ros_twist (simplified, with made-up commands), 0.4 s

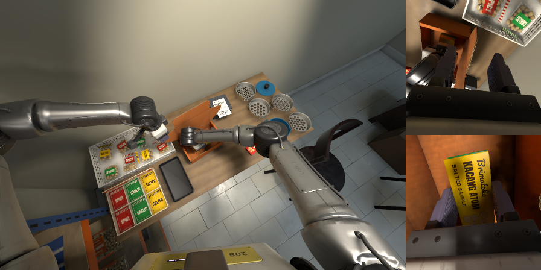R 469 -11 47, 16 -30 -94, -88 -48 0, 53. L 451 155 246, 0 0 -100, 80 60 0, 50. Base. Head -5 69. Camera 216 -4 796, 36 -3 -93, -8 -100 0

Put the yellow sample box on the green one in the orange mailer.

right_twist: {linear: {x: 0.001, y: 0.001, z: -0.004}, angular: {x: 0.00, y: 0.00, z: 0.00}}
right_gripper: {position: 0.068}
left_twist: {linear: {x: 0.000, y: 0.000, z: 0.000}, angular: {x: 0.00, y: 0.00, z: 0.00}}
left_gripper: {position: 0.050}
cmd_vel: {linear: {x: 0.000, y: 0.000}, angular: {z: 0.000}}
head: {pan: 0.00, tilt: 0.00}
